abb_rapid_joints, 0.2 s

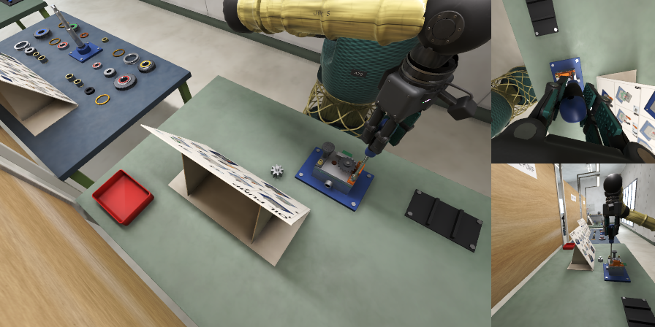R joints 117 16 94 78 -66 -105 -166, 742 73 280, 1 1 -100, 78 -62 0, 31. Torso joints 407. Base. Camera 1113 -21 674, -44 -29 -85, -43 90 -8
MoveAbsJ [116.9,16.4,93.8,78.2,-66.5,-105.2,-165.6], vmax, fine, tool0;
g_MoveTo 30.7;
Set_torso [406.9];
Set_base [0.0,0.0,0.0];

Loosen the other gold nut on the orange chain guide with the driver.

MoveAbsJ [116.9,16.3,93.7,78.2,-66.5,-105.2,-165.8], vmax, fine, tool0;
g_MoveTo 0.4;
Set_base [0.0,0.1,0.0];
